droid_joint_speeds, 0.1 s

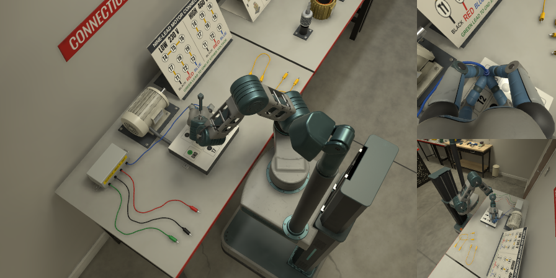R joints 59 -113 32 120 50 33 -140, 484 -57 71, 39 -55 -74, -86 6 -50, 8, tips 0 -18 156, 18 0 156, 0 9 152, -9 0 152. Torso joints 581. Base. Camera -76 613 1539, 29 -36 -89, -83 -55 -5

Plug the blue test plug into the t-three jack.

[0.11, 0.08, -0.08, 0.01, -0.27, -0.04, -0.03, 1.00, 0.000, 0.011, -0.010, -0.010, 0.000, -0.010, 0.000, 0.000, 0.000, 0.001, 0.000, -0.011, 0.000, 0.000, 0.000, 0.00]
